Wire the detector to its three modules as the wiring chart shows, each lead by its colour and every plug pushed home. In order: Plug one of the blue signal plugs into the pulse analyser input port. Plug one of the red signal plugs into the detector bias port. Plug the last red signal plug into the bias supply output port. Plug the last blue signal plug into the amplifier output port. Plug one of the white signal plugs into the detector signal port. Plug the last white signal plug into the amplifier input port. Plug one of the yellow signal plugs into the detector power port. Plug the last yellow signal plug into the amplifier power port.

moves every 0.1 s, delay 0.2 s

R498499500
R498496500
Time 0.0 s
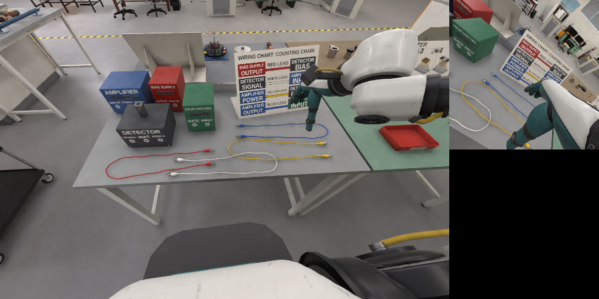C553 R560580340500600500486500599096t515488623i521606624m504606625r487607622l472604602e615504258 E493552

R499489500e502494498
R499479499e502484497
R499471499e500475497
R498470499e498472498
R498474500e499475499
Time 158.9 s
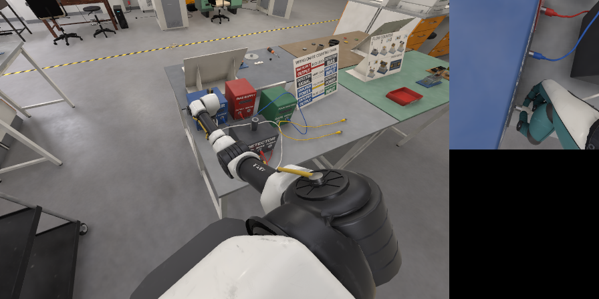C552 R472657407431571514572567520002t517534606i518556608m507545563r490543556l478542551e512604317 E462552

R499498502
R499498504
R498498505
R497497506
R496497506
R496496506
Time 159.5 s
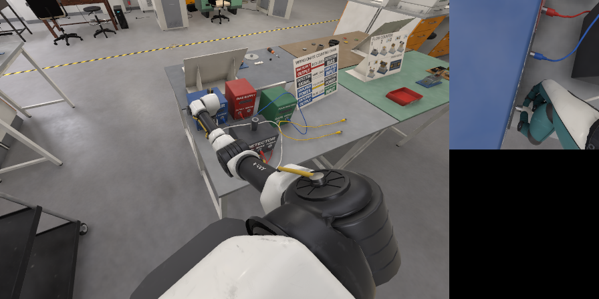C552 R472657408431571514572567520001t515534606i519556608m507545563r490543556l478542551e511603318 E462552

hold
hold
hold
R499497499
R500497496
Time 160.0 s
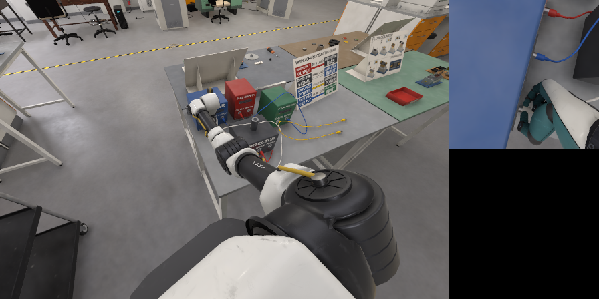C552 R471657409431571514572567520001t515535606i519556608m507545563r490543556l478542551e511601319 E462552

R500497495
R500497495t503516491i503484490
Rt502512494i502488493m500500499r500501499
Rt502509496i502490495
Rt502511494i501488493
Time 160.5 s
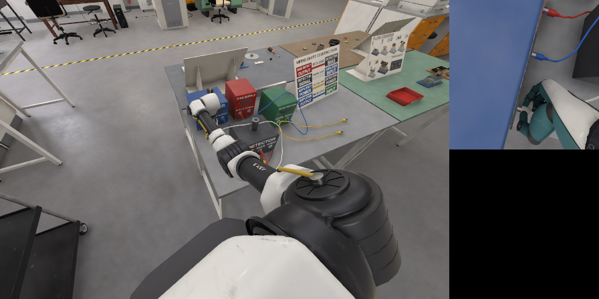C552 R472657407431571514572567520002t517534606i519556608m507545563r490543556l478542551e512603317 E462552

R500497498t501513493i499486491
Rt501515492i502484490
Rt502517490i504483489m500500501
Rt502514493i503486491r499499501l500500501
R500498498t500505498i500497496m500499505r500498504l500500503
Rt499494500i499510499m500499508r500498508l501498506
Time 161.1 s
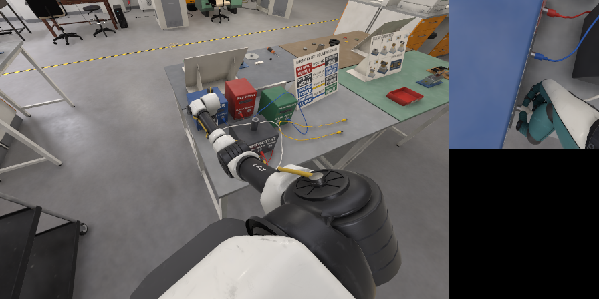C552 R472657407430570514572567520002t518534606i519556608m507545562r490544555l478542551e512603317 E462552

R501498498t499489500i498514499m499501508r500499506l501498507
R502498498t499488500i498514500m500498505l500498506
R502497498t500493500i499507500m500499504r500500502l500499504
R506492497500499499500t500498500i500502500m500499503r500500502l500500503
R514482495500498498500i500499500l501500503
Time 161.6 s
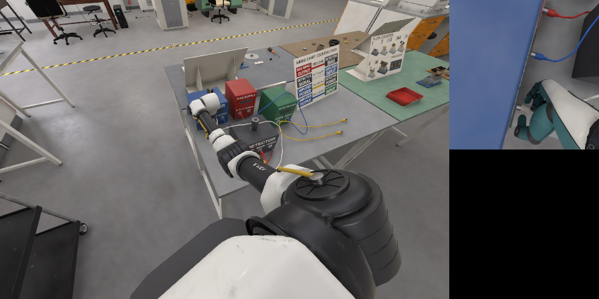C552 R472657407430571514572567520015t517526606i517568607m506545571r490541563l479540557e512603317 E462552

R520471495499495494500r500499501
R522462497498492490500r500499501l500500499
R519460500497488486500
R518461502497487485500
R518464503498486484500
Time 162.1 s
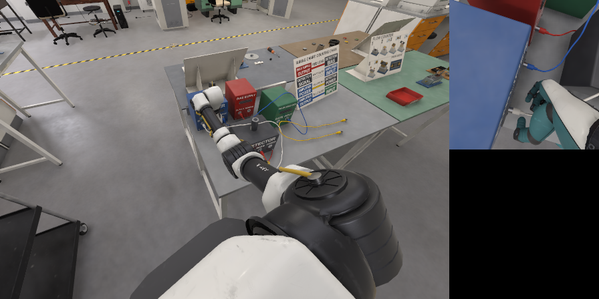C552 R479648406435576509575561524020t517522606i517571607m506543574r490540566l479539561e516604318 E462552

R519467503499486484500
R521469503500486484500
R524470503500486484500
R528473503501486484500
R532476503501486485500
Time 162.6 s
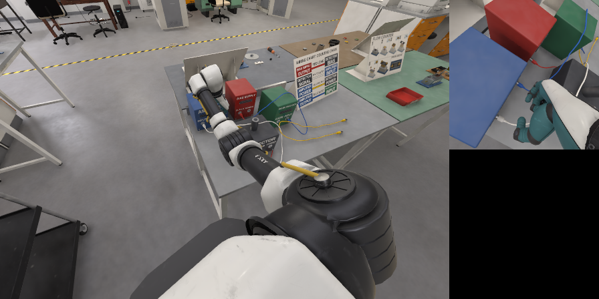C552 R489632408457590494581541541020t517522606i517571607m506543574r490540566l478539560e513596324 E462552

R537480504501486485500
R543484504502486486500
R544489503502486487500
R542494501501488488500
R532496500501491491500
